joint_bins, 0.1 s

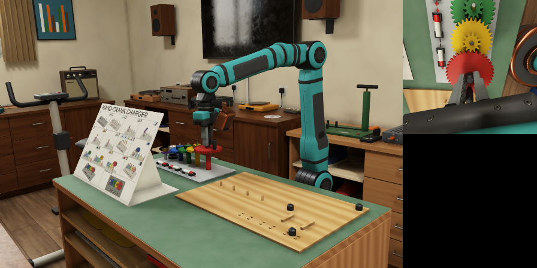R joints 4 0 102 0 78 -113, 652 -38 116, 0 0 -100, -94 -33 0, 17. Camera 1467 1044 446, -58 -79 -22, -80 60 -4

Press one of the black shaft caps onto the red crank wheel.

128 128 129 128 127 128 0
